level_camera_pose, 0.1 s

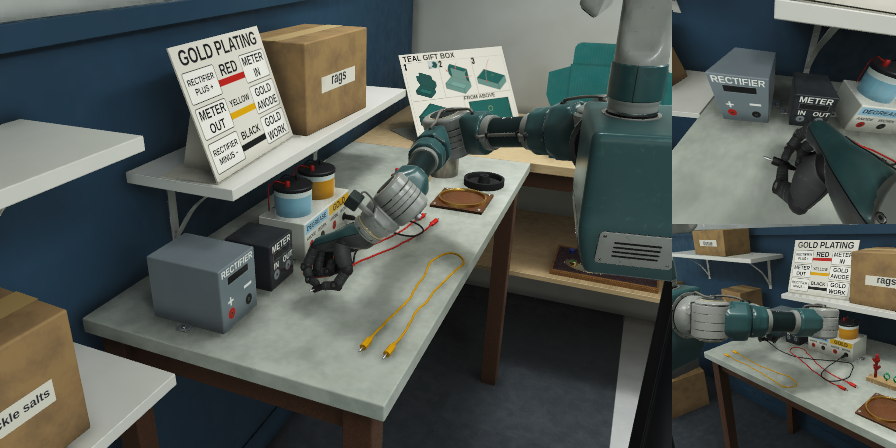R -36 577 1017, -28 88 -39, -75 5 65, 1, tips 18 35 106, 19 56 108, 7 45 64, -10 41 57, -22 41 51. Base. Camera 614, 0 40 92, 100 1 0
R491644504472588461425505565001t500500500i500500500m500500500r500500500l500500500 B500500500

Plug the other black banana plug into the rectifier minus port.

R489642504464588468445508583000t500508497i501492496m500500499r500501499l501499500
